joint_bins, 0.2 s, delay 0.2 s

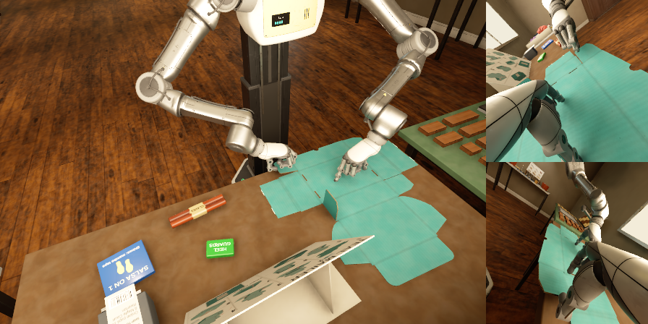R joints 9 55 -50 117 68 -31 -36, 421 -177 830, 8 24 -97, 30 92 25, 26, tips 15 20 123, 17 77 124, 7 47 81, -11 43 72. L joints 42 35 -72 95 67 -42 -26, 539 38 813, 1 0 -100, -9 100 0, 76, tips 9 12 132, 16 -114 134, 6 -47 80, -11 -43 72. Torso joints 867. Base. Camera 1080 -537 1595, -68 21 -70, 37 93 -8

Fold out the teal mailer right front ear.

128 127 130 134 120 123 138 30 128 128 128 128 128 128 128 128 128 128 128 128 128 128 128 128 128 128 128 150 128 128 128 128 128 128 128 128 128 128 128 128 128 128 128 128
